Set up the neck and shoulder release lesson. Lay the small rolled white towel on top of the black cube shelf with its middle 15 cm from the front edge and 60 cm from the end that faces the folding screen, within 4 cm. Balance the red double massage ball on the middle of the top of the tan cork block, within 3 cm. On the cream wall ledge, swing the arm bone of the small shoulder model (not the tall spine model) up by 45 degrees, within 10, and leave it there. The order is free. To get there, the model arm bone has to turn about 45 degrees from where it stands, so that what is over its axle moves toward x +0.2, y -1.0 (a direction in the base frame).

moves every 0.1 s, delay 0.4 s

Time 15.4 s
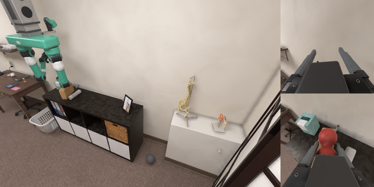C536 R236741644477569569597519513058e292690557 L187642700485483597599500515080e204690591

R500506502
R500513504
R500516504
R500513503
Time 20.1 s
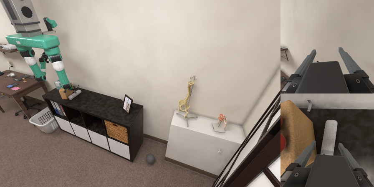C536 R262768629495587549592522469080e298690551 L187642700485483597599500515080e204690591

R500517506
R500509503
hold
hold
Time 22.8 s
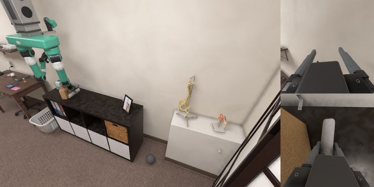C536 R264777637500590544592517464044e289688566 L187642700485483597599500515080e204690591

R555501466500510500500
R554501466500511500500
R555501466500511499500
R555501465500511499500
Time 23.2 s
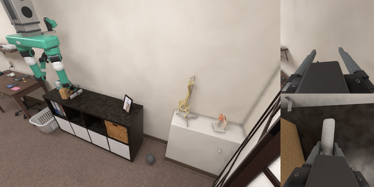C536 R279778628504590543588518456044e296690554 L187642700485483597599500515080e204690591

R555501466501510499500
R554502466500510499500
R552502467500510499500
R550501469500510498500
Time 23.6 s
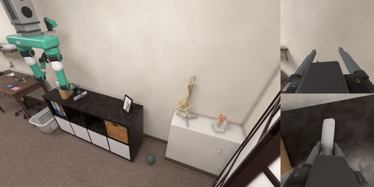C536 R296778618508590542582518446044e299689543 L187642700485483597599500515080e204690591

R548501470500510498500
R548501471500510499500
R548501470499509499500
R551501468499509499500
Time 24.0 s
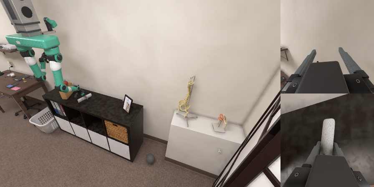C536 R317779606513590541574518436044e290687534 L187642700485483597599500515080e204690591

R552502467499510499500
R550507468499510500500
R544512473499508500500
R531515482499505500500
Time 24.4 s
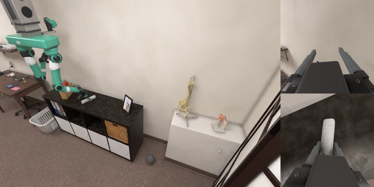C536 R331779597518590540568518429044e284687539 L187642700485483597599500515080e204690591

R517515491
R506512498
R502507500499501500536
hold
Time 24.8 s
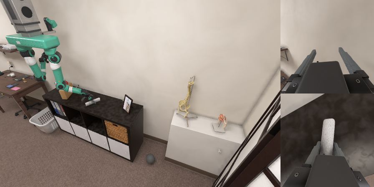C536 R348781588522590538560519422044e287689549 L187642700485483597599500515080e204690591

hold
hold
hold
hold
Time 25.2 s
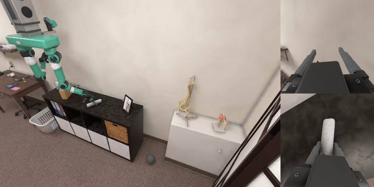C536 R351785587523590537559518421044e292690551 L187642700485483597599500515080e204690591

R500500500
hold
hold
R498491497
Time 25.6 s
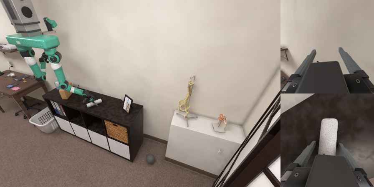C536 R351785587523590537559518421080e293690551 L187642700485483597599500515080e204690591

R497480493500500499500
R496466488500501497500
R497456485500503495500
R503451480500506490500
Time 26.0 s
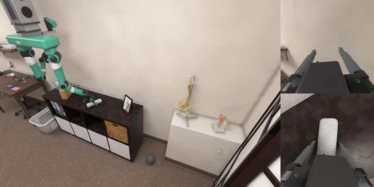C536 R351785587523590537559518421080e293690551 L187642700485483597599500515080e204690591

R511451476500509486500
R520454471500512484500
R528455468500514484500
R532455464500515484500
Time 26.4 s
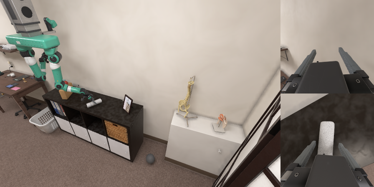C536 R350771582529589536557514419080e279688549 L187642700485483597599500515080e204690591

R533455462500516484500
R533454461500516485500
R534454461500516486500
R535453461501515486500
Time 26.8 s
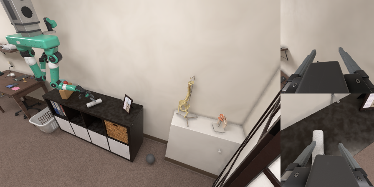C536 R359754571550581531546505411080e270685553 L187642700485483597599500515080e204690591

R534453461501515487500
R532454461501514487500
R532454461502514488500
R532454462502514487500
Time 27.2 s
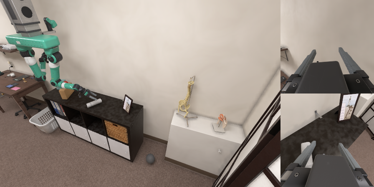C536 R370740560566572521531500405080e270685557 L187642700485483597599500515080e204690591

R530456464501513488500
R524464470500511489500
R518473477500509491500
R510484487
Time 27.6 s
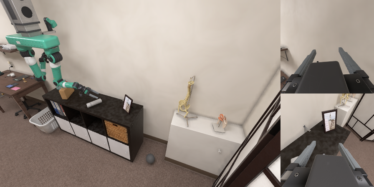C536 R383722545581558509512500401080e277687560 L187642700485483597599500515080e204690591

hold
hold
hold
hold
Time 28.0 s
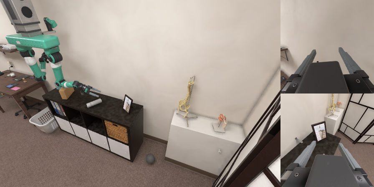C536 R391711536587549500500500400080e281688559 L187642700485483597599500515080e204690591

B499498500
B499495501
B499490501
B499485502
B498480502
B498476503
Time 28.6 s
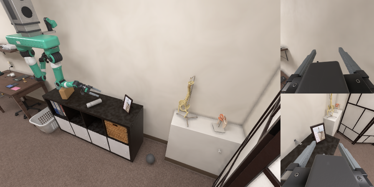C536 R391711536587549500500500400080e282688558 L187642699485483597599500515080e204690591

B497472503
B497469504
B496465504
B496460505
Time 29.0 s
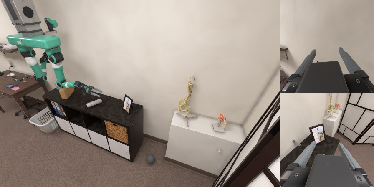C536 R397711533587549500500500400080e289688555 L193642696485483597599500516080e211690587

B496456505
B496453506
B496450506
B495446506
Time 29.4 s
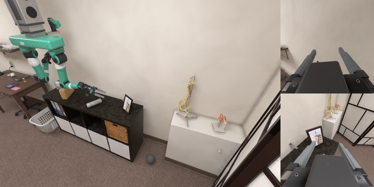C536 R409711529587549501502500400080e301688549 L203642689484483597599500517080e223690580

B494442506
B494439507
B494437508
B494434508
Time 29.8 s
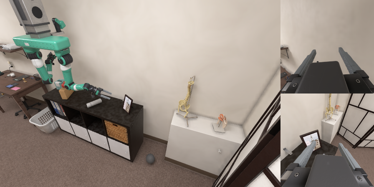C536 R425711524587549502503500400080e315688543 L216642681482483597598500518080e237690573

B494432508
B494429508
B494427508
B493426509
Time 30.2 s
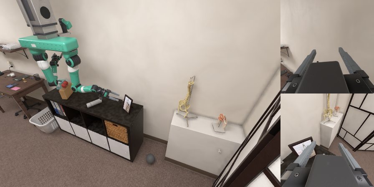C536 R448711516587549504505500400080e337688534 L236642670480483597598500520080e259690562

B493424509
B493423509
B493421509
B493421509
